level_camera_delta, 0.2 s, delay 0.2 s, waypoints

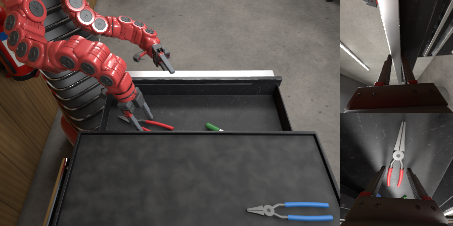R -103 730 518, 32 94 -11, 34 0 94, 60. L -12 681 705, 43 0 -90, 0 100 0, 24. Camera 745, -2 79 61, 100 3 0

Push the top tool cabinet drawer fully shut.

R499486498500501500501 L502498501501499500476
